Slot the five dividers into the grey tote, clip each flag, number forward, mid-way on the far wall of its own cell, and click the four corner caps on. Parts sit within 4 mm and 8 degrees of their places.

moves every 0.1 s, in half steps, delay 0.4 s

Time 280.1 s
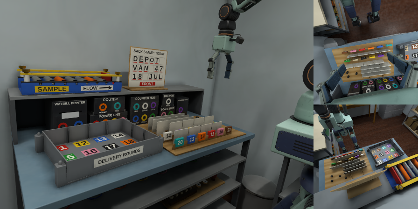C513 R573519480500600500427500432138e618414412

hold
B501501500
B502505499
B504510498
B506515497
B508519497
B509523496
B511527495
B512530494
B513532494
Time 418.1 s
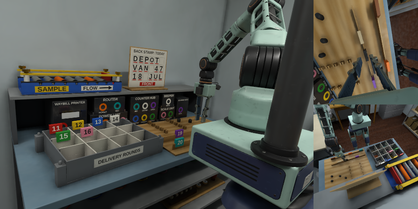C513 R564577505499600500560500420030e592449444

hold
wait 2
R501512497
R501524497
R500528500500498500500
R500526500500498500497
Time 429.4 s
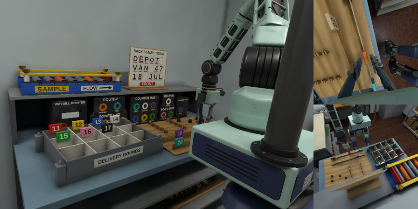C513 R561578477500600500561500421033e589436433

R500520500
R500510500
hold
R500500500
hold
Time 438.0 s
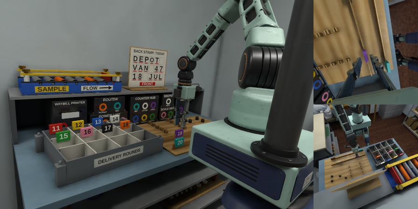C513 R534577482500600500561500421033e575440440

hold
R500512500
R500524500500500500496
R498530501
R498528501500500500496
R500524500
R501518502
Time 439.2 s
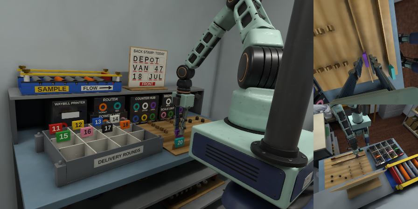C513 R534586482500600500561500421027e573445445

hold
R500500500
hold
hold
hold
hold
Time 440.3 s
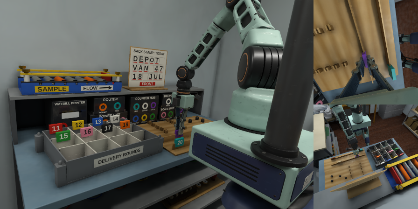C513 R534586481500600500561500421011e573445445

R481418486
R462424470
R440448455500498500500
R426478443500496500500
R420494437
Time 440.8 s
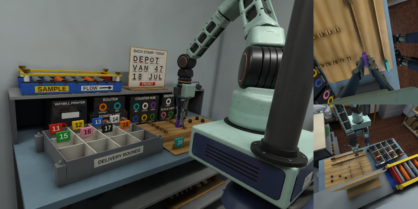C513 R533568480500600500561500420011e575435435

R418500438498498501500
R420500437498498501500
R420500437498498501500
R418500438e457504499
R418500438498498501500
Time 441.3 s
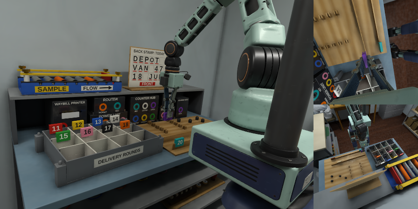C513 R513561465500600500562500422011e564429428

R417500437
R420500437500498500500
R419500436500498500500
R417500437499496503500
R417500437
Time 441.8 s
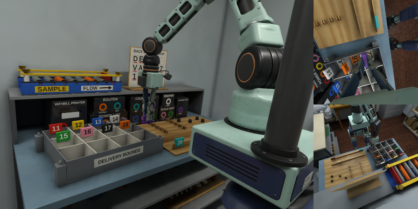C513 R490561448500600500564499423011e551430427

R421500439
R420500437500498500500
R418500438
R418500438498498501500
R419500436499498503500e445530488
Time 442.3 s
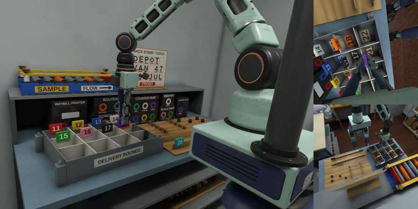C513 R468561430500600500565500424011e535434424

R420500437501498502500
R422502441501498502500
R437516453
R457530466498498501500
R477534482
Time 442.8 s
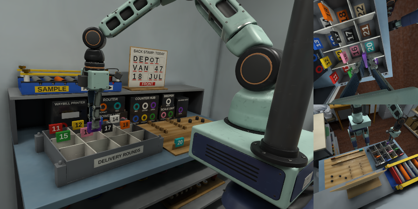C513 R445561413501600500567499426011e518442420

R492530495
R500518500
R503506501501500502500
hold
R500498500
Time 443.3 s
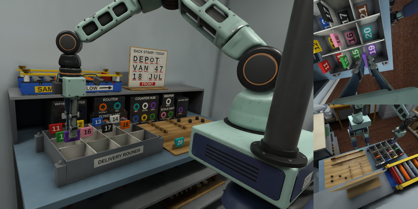C513 R434568405501600499568499426011e507450417

hold
hold
R500506500
R500510500
R497512499
R499514498
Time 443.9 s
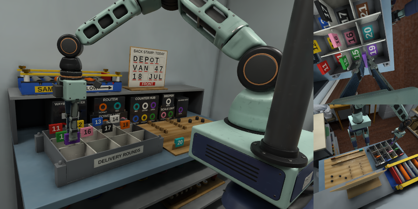C513 R435569405500600500568500426011e507450417

R500516500498502501500
R501520502
R501522502
R503530501
R503536501501500497500
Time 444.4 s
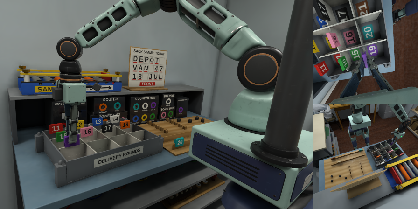C513 R434572404500600499568500426011e506451417

R503538501
R503532501
hold
hold
R503514501
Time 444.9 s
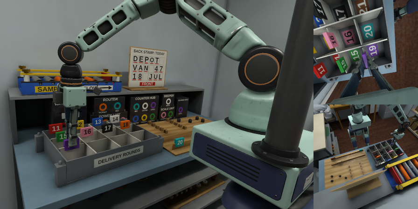C513 R434575405499600499567500426011e504453417

R503502501499500498516
R503500501
hold
hold
hold
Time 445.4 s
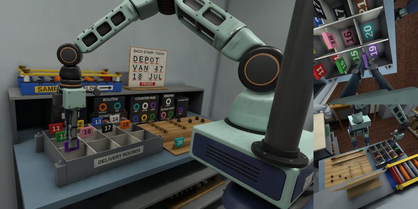C513 R434575405500600499567499426011e505453417

hold
R500478500
R504458502
R526452514
R553460528
R577476539500502500500
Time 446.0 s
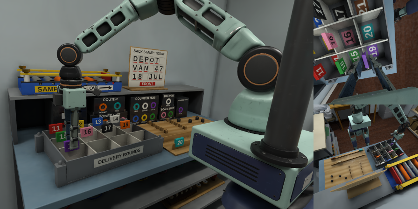C513 R435575405500600499567499426027e505452417

R590492545e567460524
R596500550499502498500
R596500550499502498503
R596500550500502500500
R598502549500504500500
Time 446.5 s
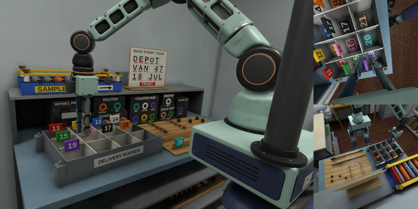C513 R448565411500600500566500425027e520440420

R598502549
R596500550501502497500
R596500550501502497500
R595500549501502497500
R598500549
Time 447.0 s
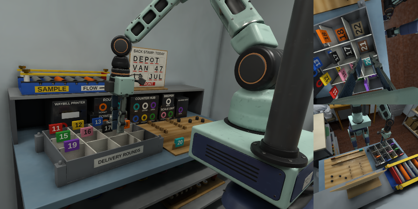C513 R475565425499600499565500424030e539431422

R598500549499504498500
R599500551
R596502550502502499503e559492500
R595508549502502499503
R588516546502502499500
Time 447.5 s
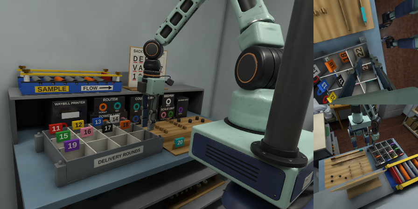C513 R501565439499600499563500423030e556426421

R569534534
R544550524
R522550512
R508536505
R500518500
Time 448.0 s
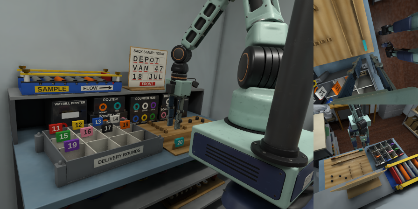C513 R527568452499600500561501421033e570426424

R498504501
hold
hold
hold
R500512500
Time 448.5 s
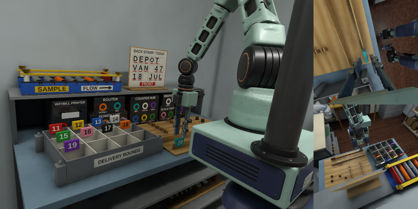C513 R531577454499600500561500421033e568430430

R501524502500502500496
R501528502
R500528500500500500495
R500524500
R500520500
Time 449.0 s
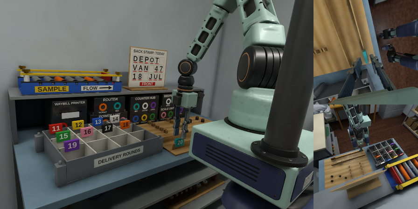C513 R531580454500600500561500421032e566432431

R500512500
R500504500
hold
hold
R500500500500500500473
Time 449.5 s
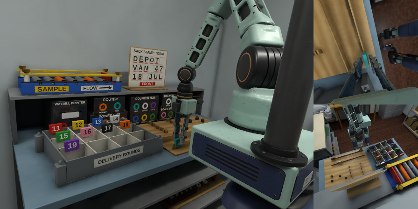C513 R531586454500600500561500421027e563435435

hold
hold
hold
hold
R500500500
hold
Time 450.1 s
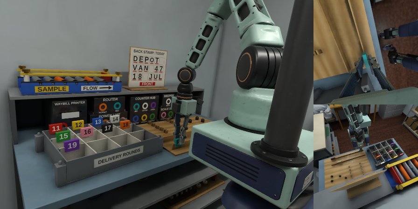C513 R532586454500600500561500421012e563435435

hold
R500480500
R500456500
R499432498
R492418495
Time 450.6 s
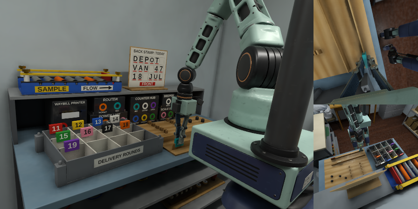C513 R531586454500600500561500421011e563435435

R471414488
R446426475497498499500
R421456465
R404484461498496501500
R398498459
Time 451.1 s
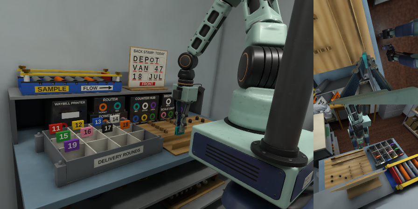C513 R529567453500600501561501421011e570425422

R399500457500496500500
R398500456
R397500457499498503500e445522518
R398500456499498503500
R399500457498496501500
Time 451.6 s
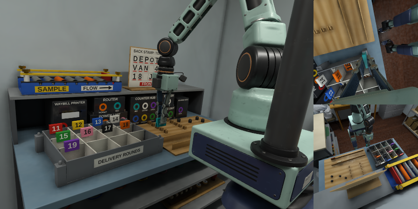C513 R504561443501600500563499423011e557425420

R398500456
R399500457499498503500
R399500457499496503500
R405502459
R419516466501498502500
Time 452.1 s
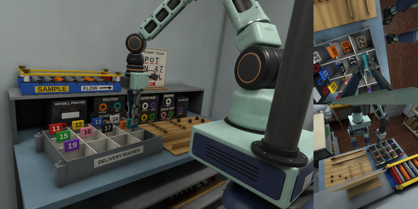C513 R476561430501600499565499424011e540431424

R441530474501498502500
R468536487
R492532498
R501518502
hold
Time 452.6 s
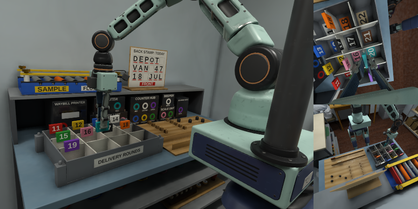C513 R452565420501600499567499426011e522441424

R500500500
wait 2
R502504499
R503510501501498502500
R500514500
R500514500
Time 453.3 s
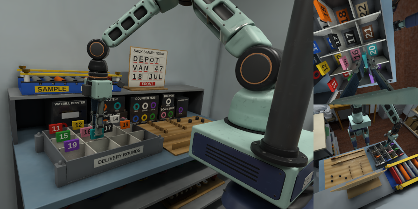C513 R451569420500600499567499426011e520443424

R500516500
R502518499
R500520500
R500528500
R502534499
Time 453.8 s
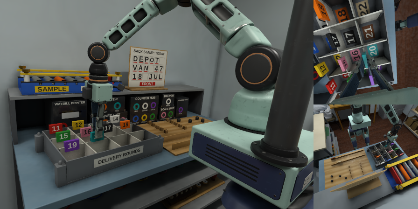C513 R451573420499600500568500426011e518445425

R502534499
R502528499
hold
hold
R503512501
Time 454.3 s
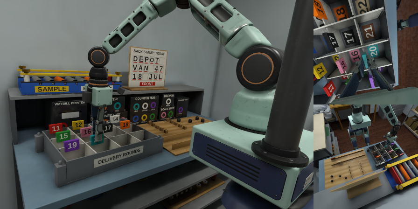C513 R451575420499600500568501427011e517446425

R503504501497500499516
R503500501
hold
hold
hold
hold
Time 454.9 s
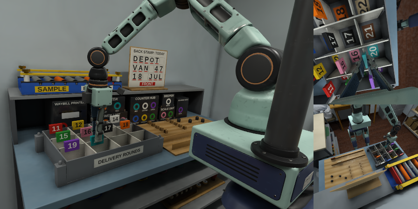C513 R451575420499600500568500427014e517446425

R500486500
R500472500
R500462500e518484498
R500462500e518484498
R500468500e514486496
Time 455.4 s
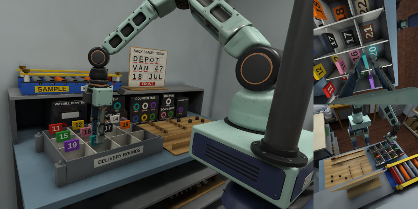C513 R451574420499600499568500427027e518445425

R500478500e510490496
R499488498e503496498
hold
hold
hold
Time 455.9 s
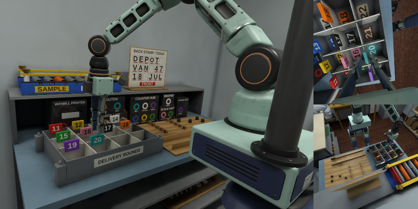C513 R452565420499600499568500426027e522441424

B500499500
B500494500
B501488500
B501482499
B501476499
B501472499
B501469499
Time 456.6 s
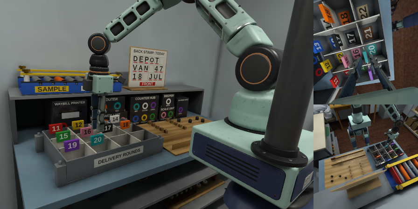C513 R452565421499600499568500427027e524441425

B501467499
B501466499
B501466499
B501467499
B501470499
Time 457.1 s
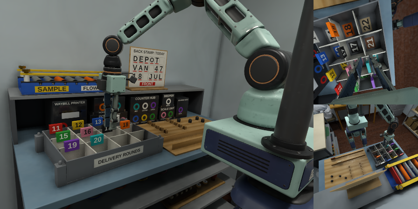C513 R464565431499600499568500426027e536441436

B501474499
B501479499
B501484499
B501490500
hold
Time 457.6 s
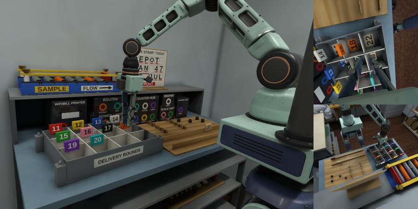C513 R478565443499600499567500426027e550441447

hold
hold
hold
hold
R514500508
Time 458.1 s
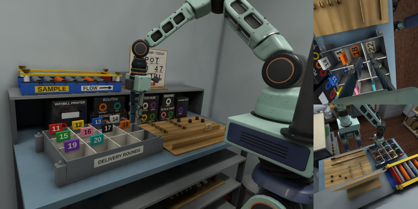C513 R482565447499600499567500426027e553441450

R532500517
R553500528500502500500
R570500536
R586500545
R595500549500502500500
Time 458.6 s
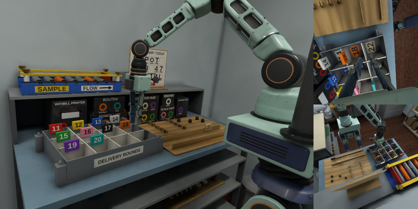C513 R485565448499600499567500426027e556440451

R596500550
R596500550499502498500
R597500552
R596500550501502497500
R598500549e562488501
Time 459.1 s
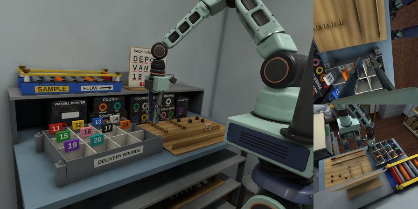C513 R506565459499600499566501425027e572432452

R596500550502502499503
R597502552500502500500
R597500552499502498500
R596500550501502497500
R596500550
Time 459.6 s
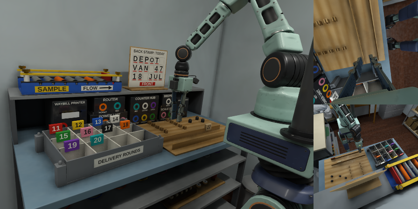C513 R533565473499600499565500424027e590428452

R598500549502502499500
R596500550500504500500
R596500550
R596500550501502497500e554512503
R597500552
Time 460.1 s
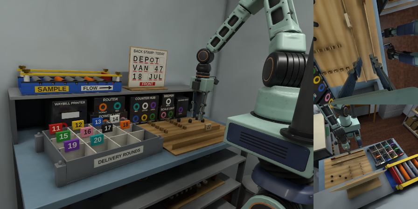C513 R563565489499600500563500423030e605427450

R596502550
R596506550502502499500
R591514546502504499503
R570534536
R544552524
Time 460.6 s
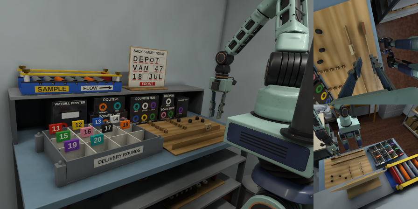C513 R587565501499600500562500422030e621431451

R523552514
R508536505
R500518500
hold
hold
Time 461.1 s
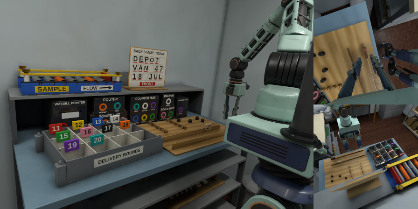C513 R606574511499600500561500421033e630439457

hold
hold
R500512500500500500497
R497524499499498498496
R497528499
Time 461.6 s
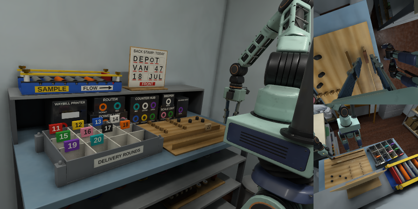C513 R606577511500600500561500421033e629440458

R500526500500500500500
R500524500
R500522500
hold
R500502500500500500497
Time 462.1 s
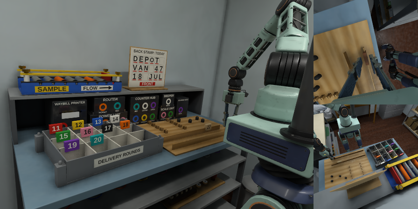C513 R606583511500600500561500421029e629443462

R500500500500500500497
hold
hold
hold
R500500500500500500474
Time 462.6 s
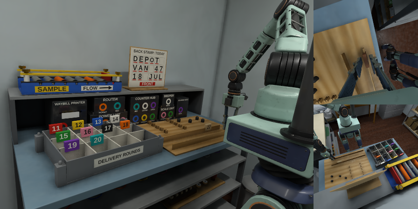C513 R606586511500600500561500421026e629445464

hold
hold
hold
hold
hold
hold
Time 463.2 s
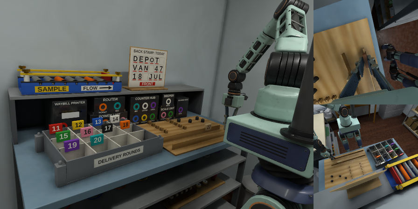C513 R606586511500600500561500421012e629445464

hold
R500480500
R500456500
R499432498
R495418496
R474416486
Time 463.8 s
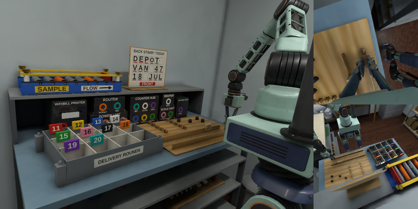C513 R606584511500600500561499421011e628444463

R451428472
R426454459498498501500e468466468
R412482452e463478483
R407498448e456484495
R403500448500498500500
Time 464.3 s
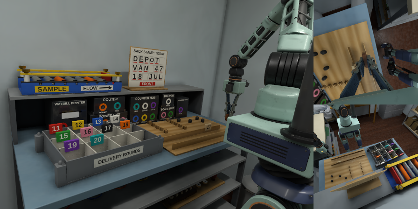C513 R600564508500600500561500421011e625431450

R406500449
R406500449498498501500
R406500449
R406502449498498501500
R406500449
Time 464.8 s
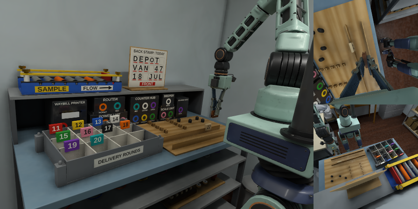C513 R575561494501600500563500422011e612426447

R406500449
R407500448499498503500
R406500449
R406500449498498501500
R405500447500498500500
